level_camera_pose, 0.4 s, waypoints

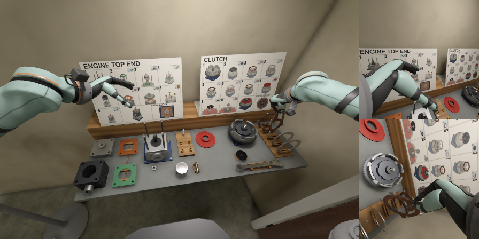R 437 402 450, 46 89 3, -38 17 91, 0, tips 13 35 104, 14 45 105, 5 38 53. L -153 252 355, 76 62 17, 18 4 -98, 81, tips 13 10 103, 18 -89 104, 3 -89 105. Base. Camera 1447, 1 71 70, 100 -1 0
R609601362546589503462517591000t500500500i500500500m500500500 L462563339576562517518504402081t500500500i500500500m500500500 B500500500

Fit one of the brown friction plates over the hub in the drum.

R600600360559580505437542565000t502511496i502490496m500499500
